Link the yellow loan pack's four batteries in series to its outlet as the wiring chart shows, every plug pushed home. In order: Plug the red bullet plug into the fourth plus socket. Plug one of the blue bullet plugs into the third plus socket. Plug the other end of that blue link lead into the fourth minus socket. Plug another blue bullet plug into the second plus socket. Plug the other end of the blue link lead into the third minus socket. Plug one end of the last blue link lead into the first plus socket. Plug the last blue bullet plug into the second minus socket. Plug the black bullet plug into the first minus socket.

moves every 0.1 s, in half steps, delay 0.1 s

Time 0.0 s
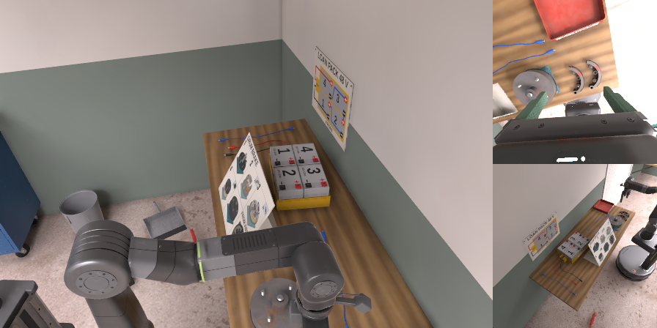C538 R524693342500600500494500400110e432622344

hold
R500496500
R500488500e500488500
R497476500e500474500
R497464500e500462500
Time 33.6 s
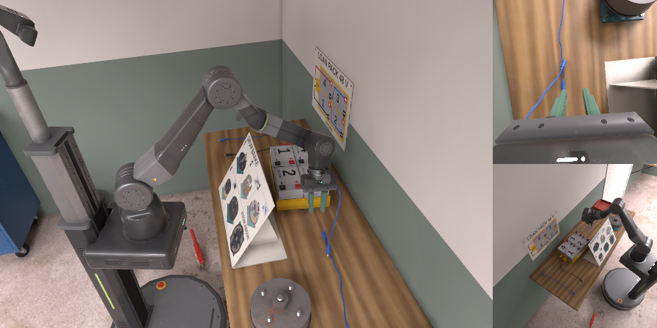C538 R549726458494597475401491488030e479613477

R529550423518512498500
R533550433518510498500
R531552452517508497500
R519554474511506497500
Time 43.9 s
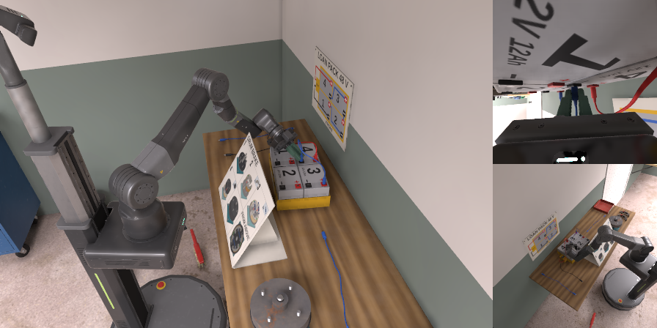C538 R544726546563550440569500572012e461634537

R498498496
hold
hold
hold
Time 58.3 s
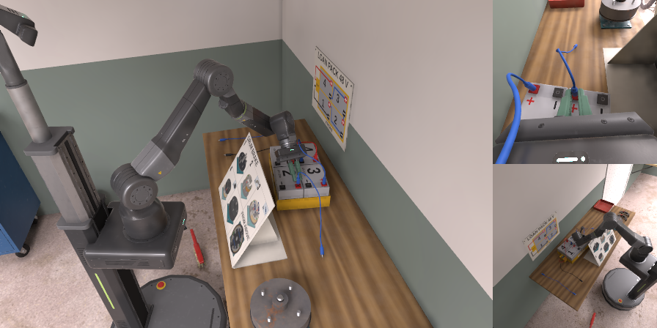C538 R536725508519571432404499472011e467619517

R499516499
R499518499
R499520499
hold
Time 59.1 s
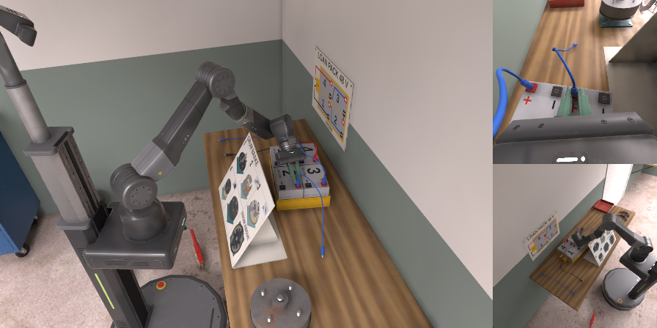C538 R536727508519571432404499472011e468621518

hold
hold
R499498499500502500527
hold
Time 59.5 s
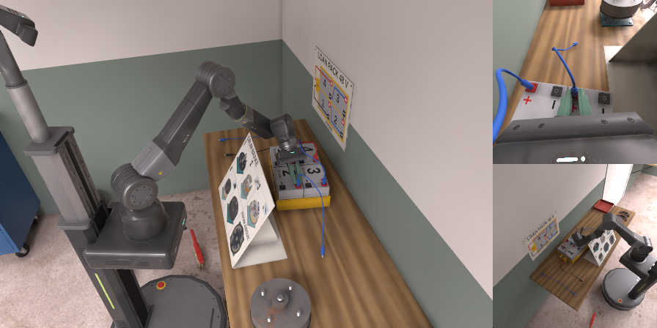C538 R536727508519571432404499472011e468621518

hold
hold
hold
hold
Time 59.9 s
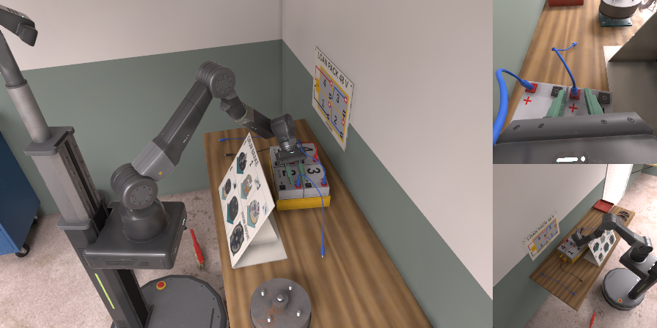C538 R536727508519571432404499472038e468621518

hold
R497500497
hold
hold
R497498500
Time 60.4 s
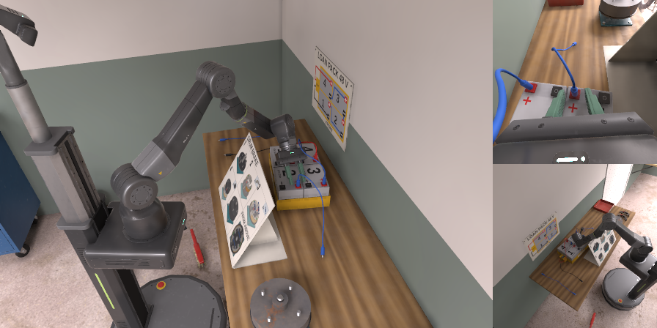C538 R536727508519571432404499472038e468621518

R489492506500500503500
R476484513497500509500
R461480512493500516500
R449482504492502526500
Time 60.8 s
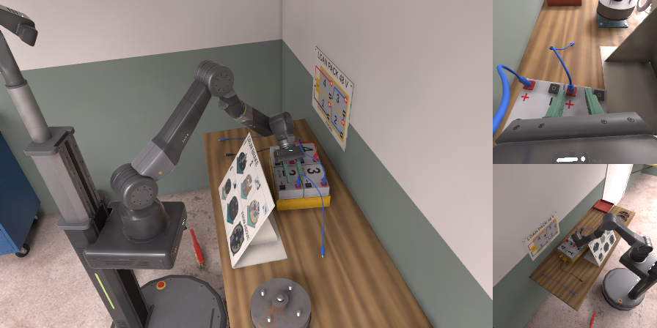C538 R530724510513570430404490473038e466620519

R445482497491502533500
R443484493493502537500
R443484487495504537500
R446484482498506537500
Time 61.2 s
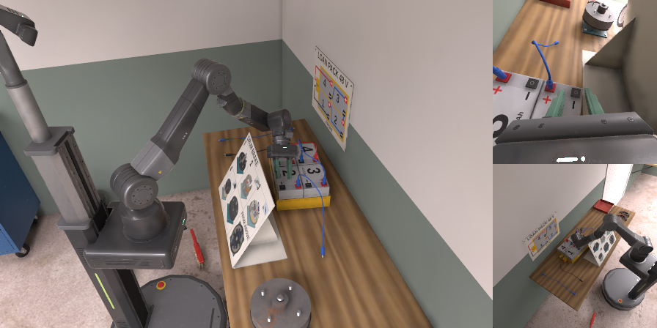C538 R519721509493568427410464475038e464619520

R459480462505508530500
R474478437513514521492
R496478422520516502500
R520480417522518488500
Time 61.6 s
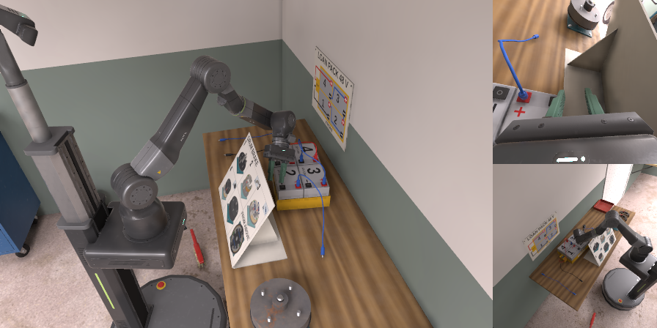C538 R516717496480574436412458479038e465612511

R536480421525516485500
R546480425528514491500
R553496426525514494500
R556518423518516495500
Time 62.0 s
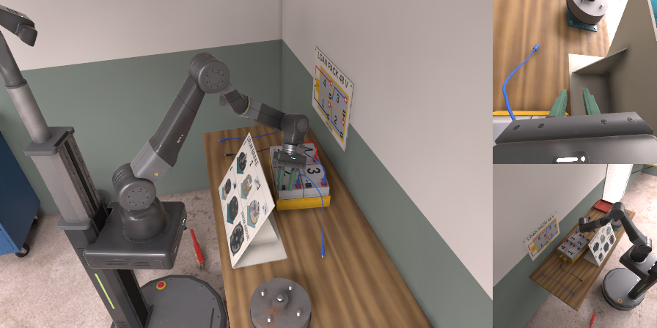C538 R525715482479585452407467482030e468607495

R557536425514516494500
R557542425513518493500
R560544428512518490500
R562546429514516488500
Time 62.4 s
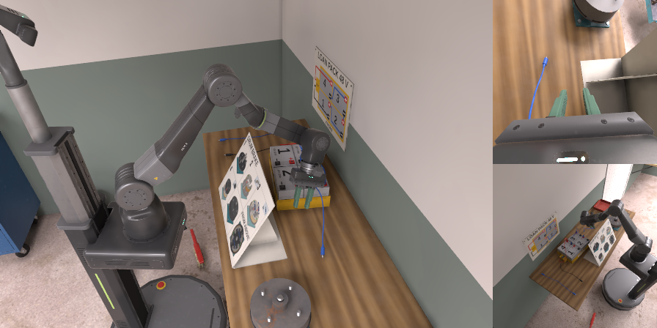C538 R538724466477590464404472492030e478614485

R557546428514516488500
R550544424512516487500
R542544424511516488500
R535542431512516490500
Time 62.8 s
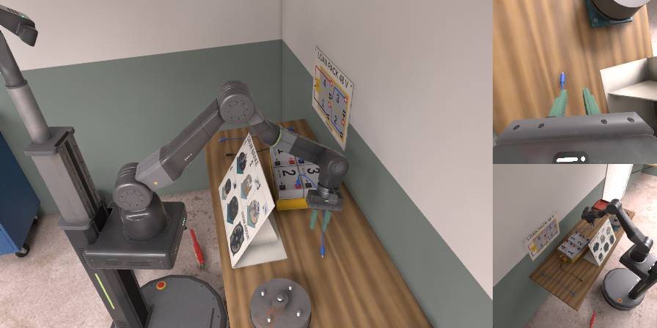C538 R550735448481595476402481503030e487622473

R521546451511512491500
R509550473505508494500
R500544492503504497500
R497534500
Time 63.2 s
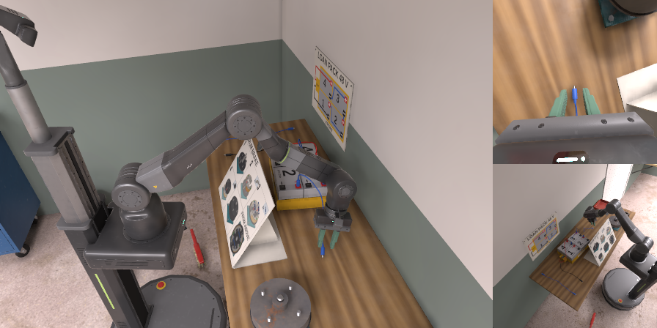C538 R552745443483597482402484507030e492629467

R496520502
hold
hold
hold
hold
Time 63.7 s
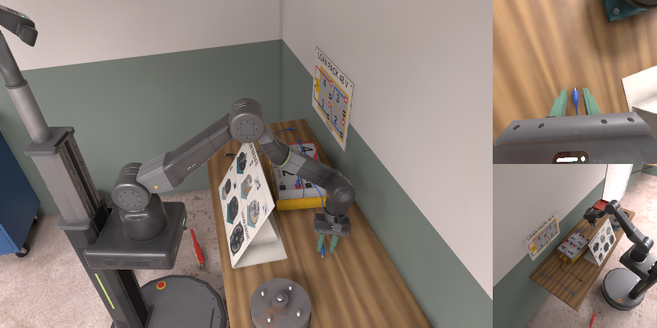C538 R552747443483597482401484507030e492630467

hold
hold
R499498501
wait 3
R496508504
R496516510
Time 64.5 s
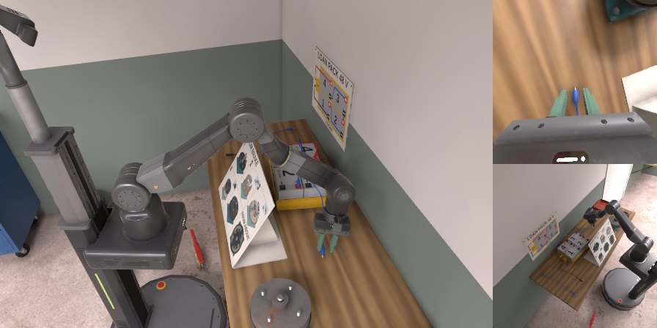C538 R552747444483597482401484507030e493630468

R496520510
R496518510
R495516509
R496512507
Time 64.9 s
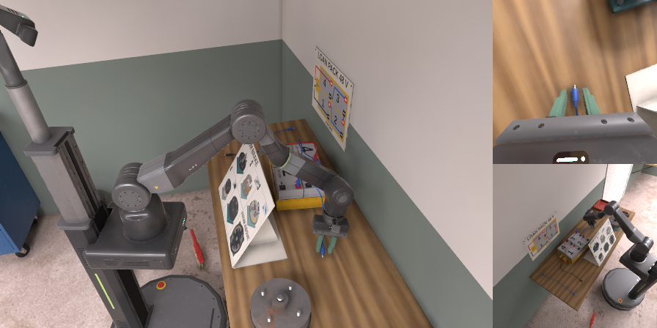C538 R551751446483597482401484507030e494633469

R499508504
R499504504
hold
hold
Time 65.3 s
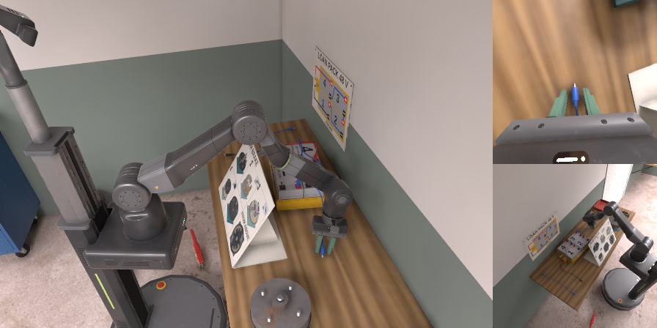C538 R551753447483597482401484507030e494633470

R499498499500500500470
hold
hold
hold
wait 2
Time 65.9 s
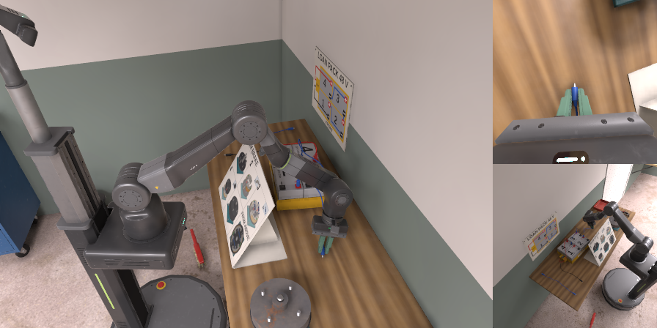C538 R551753447483597482402484507012e494634470

hold
hold
R499474499501500499500
R501452501506498500500
R499448524518494501500
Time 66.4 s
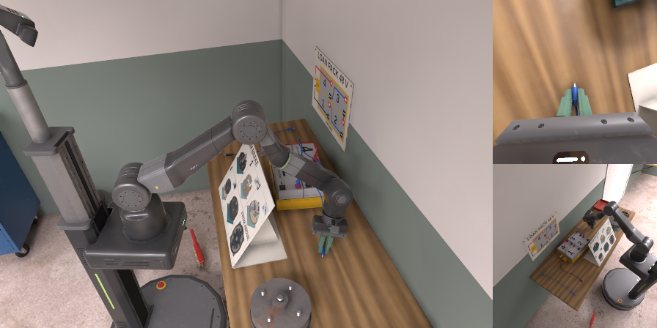C538 R552748447484597483401485506012e492630469

R497460550530492503500
R496466565534490505500
R495468569536488506500
R495466572537488505500
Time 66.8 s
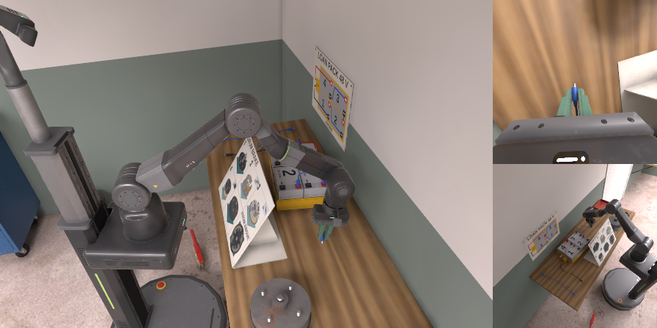C538 R551740459481598504402482495012e490626469

R492466572537488505500
R492468572535488503500
R492470570537488502500
R492468570538488503500
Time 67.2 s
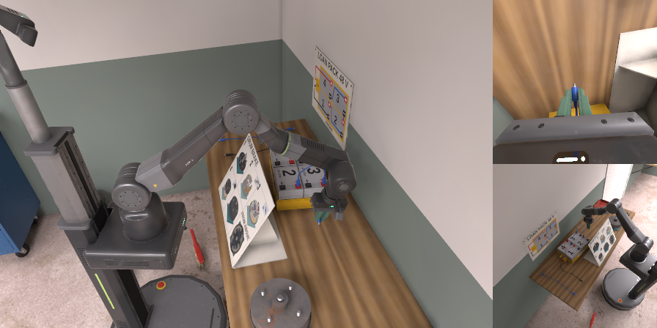C538 R550734474478593528403483481012e488624469

R491466568538488503500
R489470567537488502500
R489474567537488502500
R488474568535486503500
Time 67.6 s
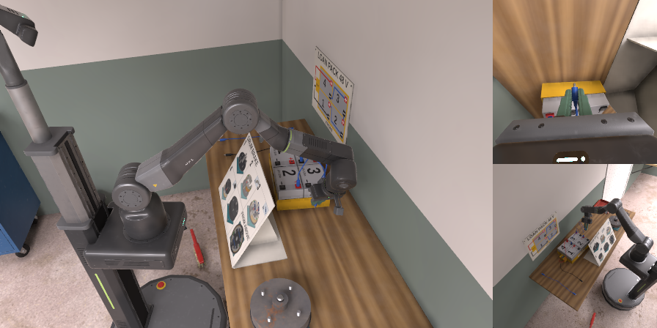C538 R549728487474584547405487470012e489624469

R489470570537486502500
R489460567535490500500
R490456560533492501500
R494470550527492501500
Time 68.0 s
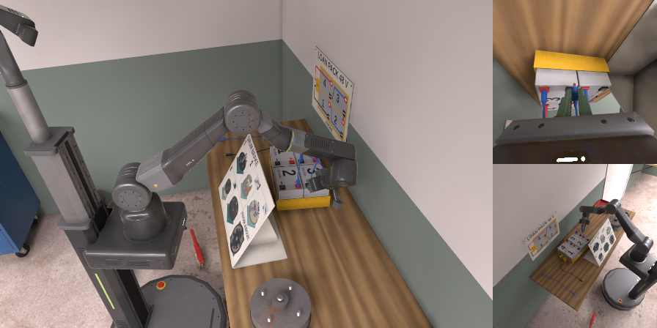C538 R547721502468570564409495460012e489625471

R495494537520494499500
R496516521513498501500
R497522509506500500500
R499514501
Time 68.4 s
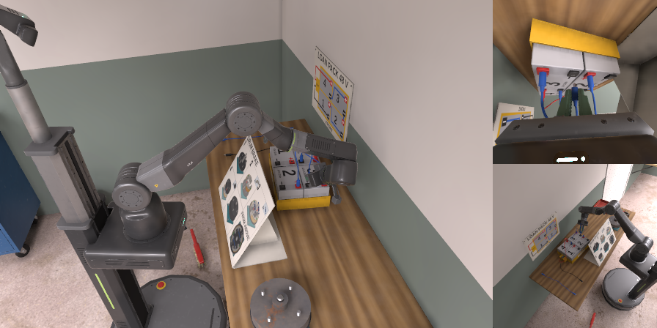C538 R546721509465561571410500456012e491629472

hold
hold
hold
hold
